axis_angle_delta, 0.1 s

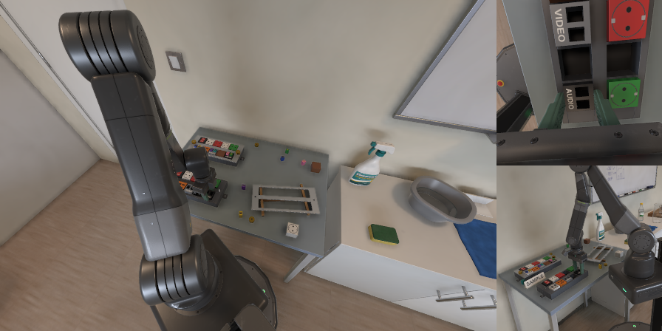R 312 -219 48, 0 0 -100, 48 -88 0, 41. Base. Head -43 50. Camera -113 -55 737, 47 -44 -76, -69 -73 0

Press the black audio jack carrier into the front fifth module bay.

position: 0.0 0.1 0.0; rotation: 0.06 -0.97 0.25 0.1; gripper: 5.2
base: 0.0 0.0 0.0
